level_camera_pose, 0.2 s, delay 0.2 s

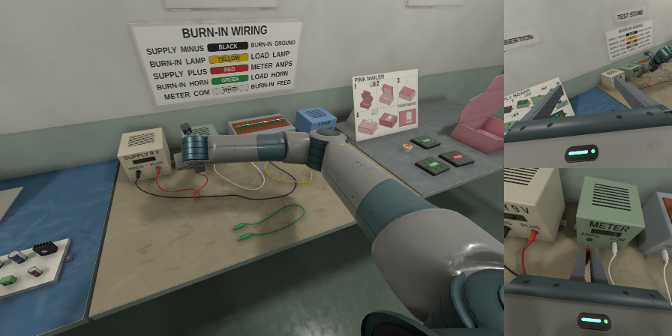R -204 485 590, -24 72 65, 94 0 34, 11. L -625 215 83, 4 7 100, 99 11 -5, 128. Base. Head -22 40. Camera 542, 0 65 76, 100 0 0
R449621397476572565594500534011 L344554271504507600599511495128 B500500500 E500500

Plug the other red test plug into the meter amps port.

R448621401476572565594500534000
